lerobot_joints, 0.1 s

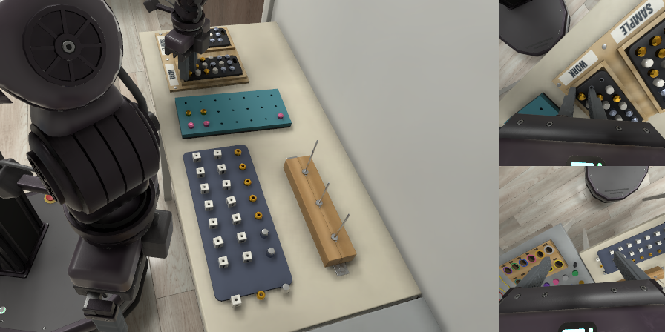R joints -20 126 25 119 -73 29 138, 406 -325 258, 0 0 -100, 0 100 0, 110. L joints 91 62 -116 120 -67 -12 122, 365 255 33, 0 0 -100, 40 92 0, 21. Torso joints 732. Base. Camera 496 -490 693, 4 60 -80, 99 8 12
{"right_j1.pos": -19.9, "right_j2.pos": 125.7, "right_j3.pos": 24.9, "right_j4.pos": 119.4, "right_j5.pos": -72.7, "right_j6.pos": 29.0, "right_j7.pos": 137.9, "right_grip.pos": 100, "left_j1.pos": 91.4, "left_j2.pos": 62.2, "left_j3.pos": -116.4, "left_j4.pos": 119.8, "left_j5.pos": -67.4, "left_j6.pos": -11.7, "left_j7.pos": 121.5, "left_grip.pos": 19, "t1.pos": 731.6, "forward.pos": 0.0, "left.pos": 0.0, "turn_left.pos": 0.0}

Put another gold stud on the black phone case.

{"right_j1.pos": -19.8, "right_j2.pos": 125.7, "right_j3.pos": 24.8, "right_j4.pos": 119.4, "right_j5.pos": -72.8, "right_j6.pos": 29.0, "right_j7.pos": 137.9, "right_grip.pos": 100, "left_j1.pos": 91.9, "left_j2.pos": 62.7, "left_j3.pos": -116.0, "left_j4.pos": 120.4, "left_j5.pos": -68.0, "left_j6.pos": -11.4, "left_j7.pos": 121.7, "left_grip.pos": 19, "t1.pos": 731.5, "forward.pos": 0.0, "left.pos": -0.1, "turn_left.pos": 0.0}
